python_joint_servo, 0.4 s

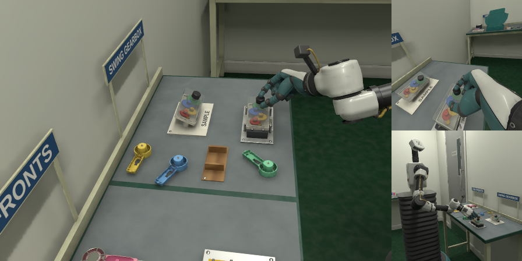R joints -27 40 105 -25 -50 141, 379 -486 81, 71 3 -70, 8 -100 4, 17, tips 15 24 124, 18 70 125, 6 43 74, -10 40 66, -22 39 60. Torso joints 385. Base. Camera 406 337 585, 15 -79 -60, -99 -16 -5
arm.servo_j([-0.468, 0.692, 1.830, -0.435, -0.879, 2.467])
arm.gripper.move(0.017)
arm.move_thumb(0.015, 0.024, 0.124)
arm.move_index(0.018, 0.070, 0.125)
arm.move_middle(0.006, 0.043, 0.074)
arm.move_ring(-0.010, 0.040, 0.066)
arm.move_little(-0.022, 0.039, 0.060)
torso.move(0.385)
base.move(0.000, 0.000, 0.000)

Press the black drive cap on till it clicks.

arm.servo_j([-0.538, 0.853, 1.953, -0.290, -0.986, 2.527])
arm.gripper.move(0.033)
arm.move_thumb(0.015, 0.014, 0.124)
arm.move_index(0.008, 0.082, 0.125)
arm.move_little(-0.021, 0.039, 0.059)
